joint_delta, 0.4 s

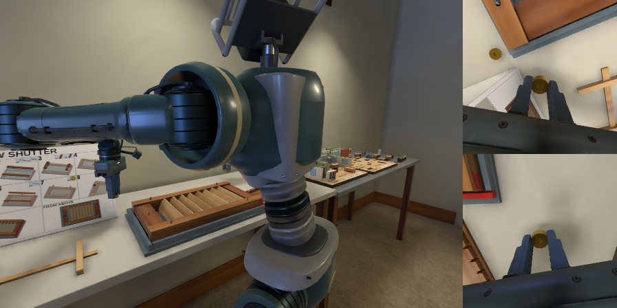R joints 71 66 -79 90 -98 84 -60, 471 -397 96, 1 0 -100, 99 -10 1, 22. L joints 87 35 -95 87 -92 83 90, 515 167 118, 0 0 -100, -61 79 0, 23. Torso joints 423. Base. Camera -225 480 388, 59 -78 -19, -80 -60 0

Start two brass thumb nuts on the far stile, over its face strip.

R519497501585502534261479 L533402506499527524903478 T498 B500500500
